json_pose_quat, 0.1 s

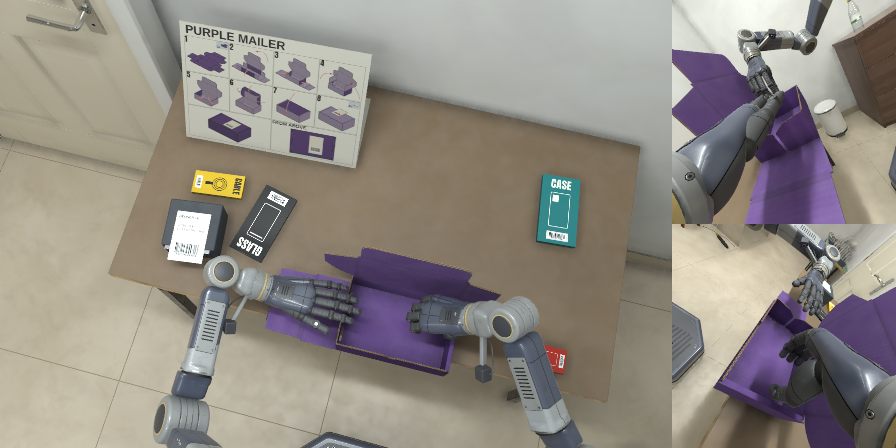R 484 -72 885, 0 1 -100, -1 100 1, 46, tips 15 16 124, 21 77 125, 4 77 125, -13 78 122, -28 80 110. L 459 168 837, -7 -52 -85, -10 86 -51, 29, tips 55 -104 75, 26 -143 97, 5 -153 102, -18 -145 98, -40 -123 85. Base. Camera 212 52 2279, 30 9 -95, 26 -97 -1
{"right": {"position": [0.484, -0.072, 0.885], "rotation": [0.001, 0.005, -1.000, -0.005], "gripper": 0.046, "thumb": [0.015, 0.016, 0.124], "index": [0.021, 0.077, 0.125], "middle": [0.004, 0.077, 0.125], "ring": [-0.013, 0.078, 0.122], "little": [-0.028, 0.080, 0.110]}, "left": {"position": [0.459, 0.168, 0.837], "rotation": [0.049, 0.036, -0.962, 0.267], "gripper": 0.029, "thumb": [0.055, -0.104, 0.075], "index": [0.026, -0.143, 0.097], "middle": [0.005, -0.153, 0.102], "ring": [-0.018, -0.145, 0.098], "little": [-0.040, -0.123, 0.085]}, "base": [0.000, 0.000, 0.000]}

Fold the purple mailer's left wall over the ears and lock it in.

{"right": {"position": [0.491, -0.046, 0.861], "gripper": 0.047, "middle": [0.004, 0.078, 0.125], "ring": [-0.012, 0.078, 0.122]}, "left": {"position": [0.448, 0.211, 0.851], "rotation": [0.025, 0.089, -0.963, 0.254], "thumb": [0.056, -0.104, 0.075], "ring": [-0.018, -0.144, 0.098]}}
